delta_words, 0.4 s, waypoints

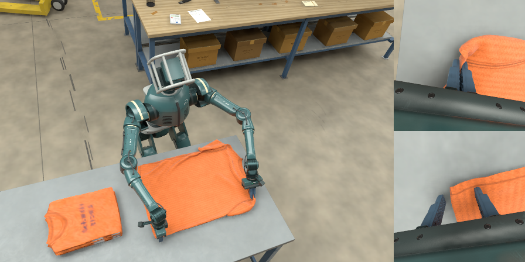R -54 1591 628, 1 100 -4, -36 4 93, 55. L 464 1577 866, 16 88 -44, -96 4 -28, 3. Base. Camera 2407, 7 76 64, 100 -9 0

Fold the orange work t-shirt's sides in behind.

R down 2 tipaway 0 close 8 L right 0 tipaway 0 close 2 B500500500
